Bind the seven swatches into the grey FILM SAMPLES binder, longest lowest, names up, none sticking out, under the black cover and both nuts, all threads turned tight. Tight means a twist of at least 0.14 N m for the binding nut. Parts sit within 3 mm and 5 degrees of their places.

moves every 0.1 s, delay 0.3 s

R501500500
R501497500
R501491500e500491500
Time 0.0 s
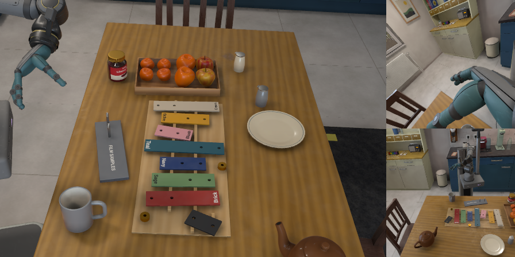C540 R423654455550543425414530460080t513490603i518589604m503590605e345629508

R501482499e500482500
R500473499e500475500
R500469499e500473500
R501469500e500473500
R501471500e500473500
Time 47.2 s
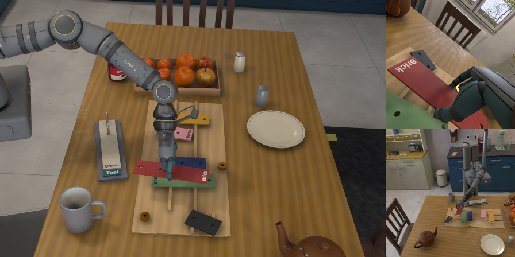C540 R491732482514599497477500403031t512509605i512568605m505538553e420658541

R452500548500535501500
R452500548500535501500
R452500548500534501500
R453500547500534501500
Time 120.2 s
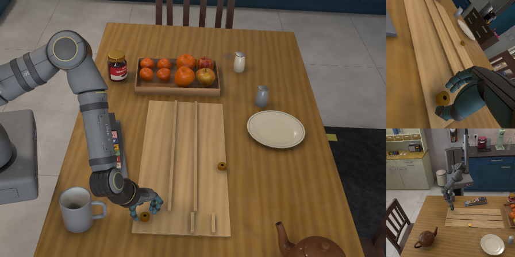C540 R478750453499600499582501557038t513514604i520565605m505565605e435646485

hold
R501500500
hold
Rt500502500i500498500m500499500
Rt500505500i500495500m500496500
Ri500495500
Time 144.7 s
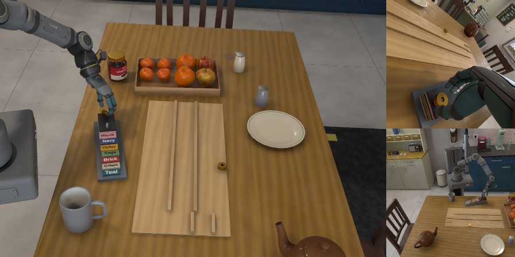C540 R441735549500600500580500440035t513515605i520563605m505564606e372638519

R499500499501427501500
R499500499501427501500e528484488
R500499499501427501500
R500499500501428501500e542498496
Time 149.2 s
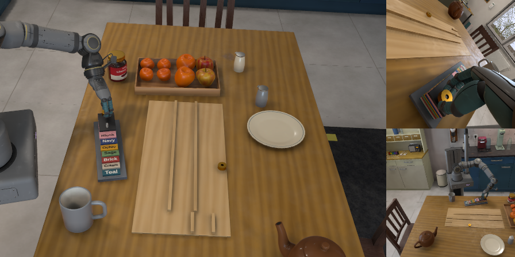C540 R440739549500600499541499409020t513523604i520555605m506556605e368663528

R501499500500533500500
R501500499501550500500
R501500499501561500500
R501499499500566500500t502515496m499491497
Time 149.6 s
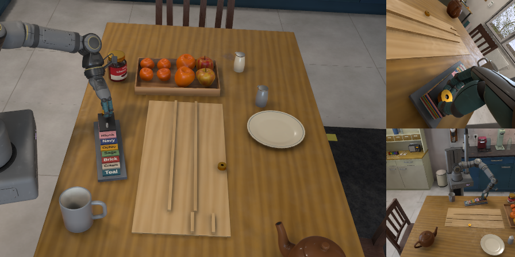C540 R440739549500600499533499406020t512523604i520555605m506556605e372665529

R501499499500568501500t503517495i499492498m499490496
R501499499500569501500t503519494i498491498m499489496
R501499498500569501500
R501499498500569501500
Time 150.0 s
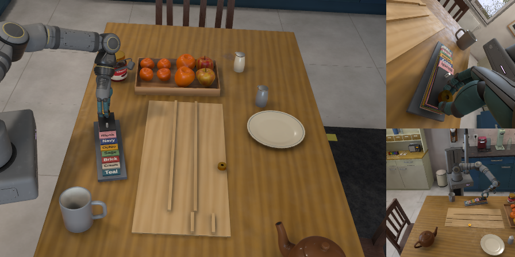C540 R440739549501600500466500406020t512523604i520555605m506556605e390668528

R501499499500569500500
R501499499500569500500
R500499499500570500500e496478498
R500499499500570500500
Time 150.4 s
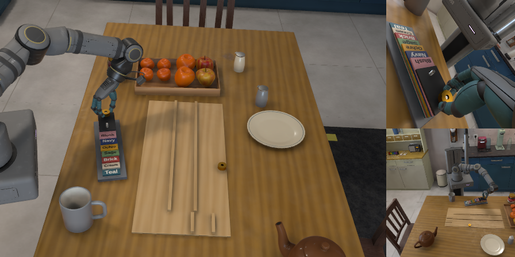C540 R440739548500600500410500457019t512523604i520554605m505555605e400665526

R500499499500569500500
R500499499500569500500
R500500499500569500500e474470498
R500499499500569500500
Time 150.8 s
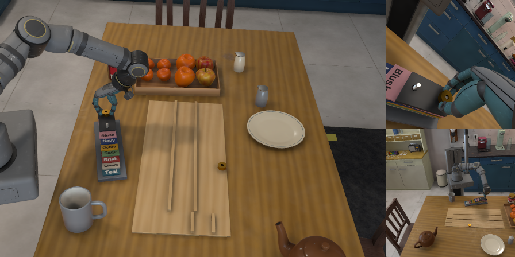C540 R440739548500600499406500535019t512523604i520554606m505555605e397657525

R500499498500568500500e463472496
R500500498500568500500
R499500498500568500500e455476492
R499500498500569500500
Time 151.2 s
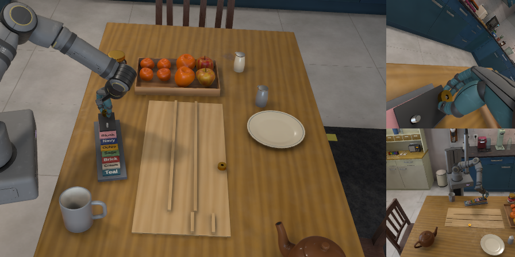C540 R440739549500600500460500592019t513523604i520554606m505555605e388647524

R499500498499569500500e456481488
R500500499499569500500
R500500499499568500500
R500500500500568499500
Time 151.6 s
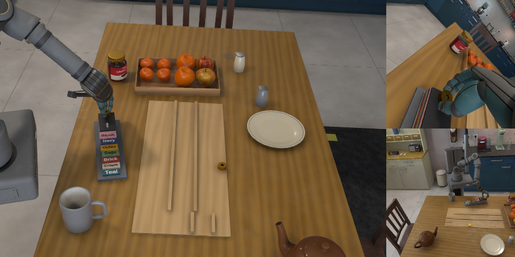C540 R440739549500600500537500593019t512523604i520554606m505555605e374639520

R501499500500568499500
R501499500499569499500
R501499500499569500500
R500500500499569500500
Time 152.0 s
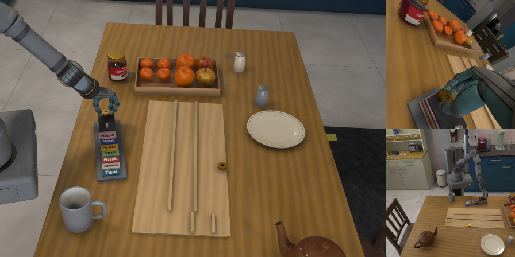C540 R440739549499600500592500539019t512523604i520554606m505555605e371632515

R500500500500568501500
R500500500500568501500
R500500500500568501500
R500500500499568501500
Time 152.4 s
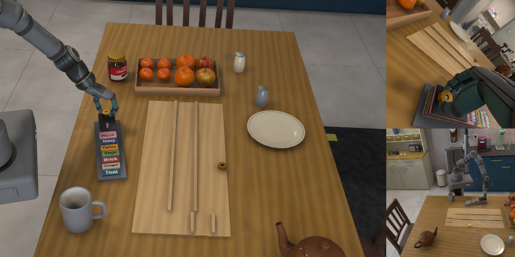C540 R441739549501600500592500462019t512523604i520554606m505555605e377636519

R500500500499568501500
R500500499500568500500
R501500499500568500500
R501500499500563500500
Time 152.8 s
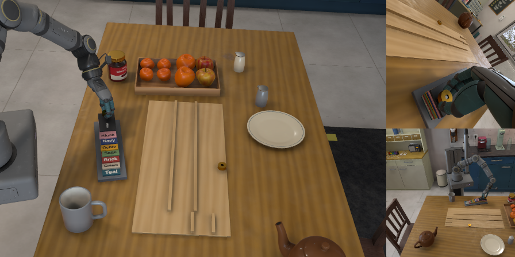C540 R440739549500600500538500407019t512523604i520555606m505555605e388648524

R501500499500555501500
R501499499500537501500
hold
R501499499500507500500
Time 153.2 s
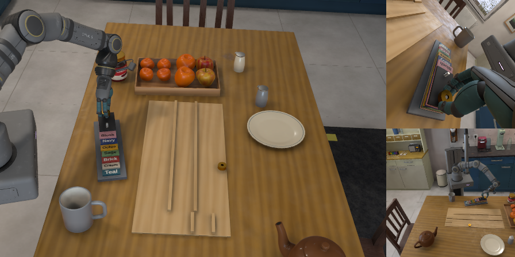C540 R440739549500600500463500407019t512523604i520555606m505555605e400657524

hold
hold
hold
Rt502510498i499495499m500495499
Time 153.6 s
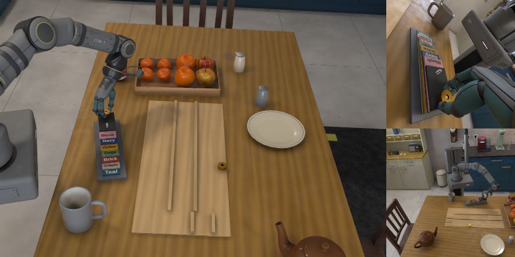C540 R440739549500600499442499419019t512523604i520554606m505555605e403658523

Rt501500500i500499500m500499500
Rt500499500i500501500m500501500
Rt500499500i500502500m500501500
Rt500498500i500502500m500502500
Rt500498500i500503500m500502500
Rt501493500i500508500m500507499
Rt501495500i500507500
Ri500504499m500504499
hold
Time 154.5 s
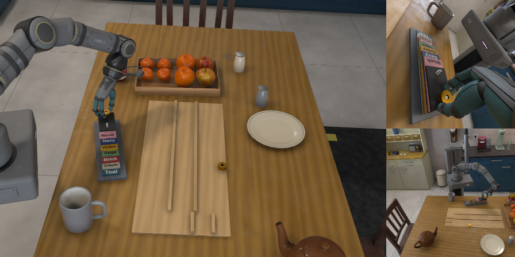C540 R441739549500600500442500419026t512519605i520558606m505559606e403658523

hold
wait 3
R500498499500491500500
R500494500500475500500
R500490500500457500500
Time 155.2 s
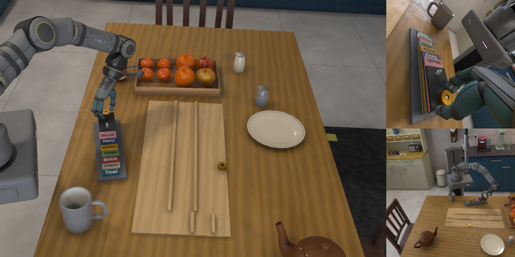C540 R441739549500600500442500419035t513515605i520563605m505564605e403658523

R500489500500443500500
R500491500500435500500
R500494499500432500500
R500497499500431500500
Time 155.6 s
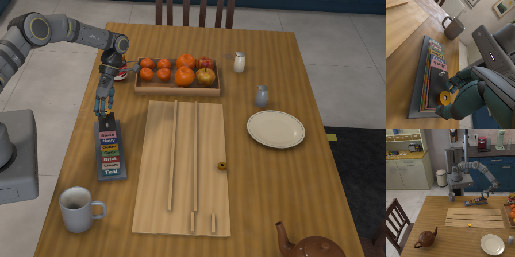C540 R441737549500600500477500403035t513515605i520563605m505564605e397653524

R500499499500430500500
R499499499500430500500
R499499499500430500500
R499499499500430500500
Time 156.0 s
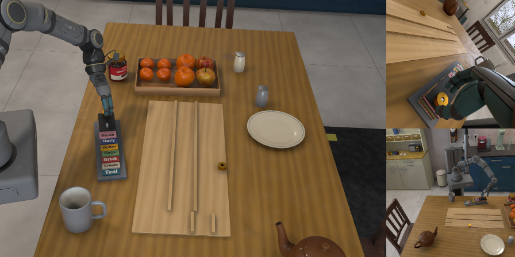C540 R441735549500600500553500415035t513515605i520563605m505564605e383642522

R500500499500431500500
R499501499500431500500
R499501499500431500500
R498502499500431501500
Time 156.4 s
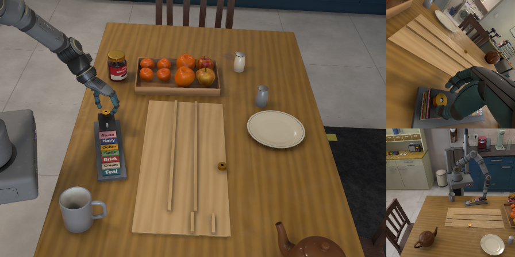C540 R441735549500600500598500480035t513515605i520563605m505564605e376631515

R498504499500431501500e487523516
R498506499501433501500e501529521
R499507499501438501500e516529521
R501506499501453501500e522522516
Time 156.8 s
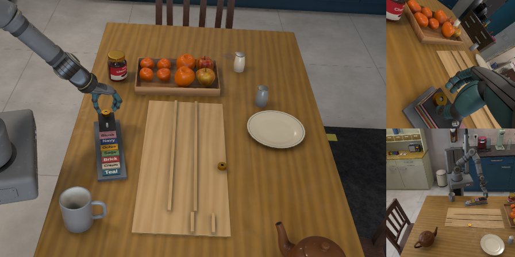C540 R441736548500600499583500556035t513515605i520563605m505564605e370632515

R502504499501472501500
hold
hold
hold
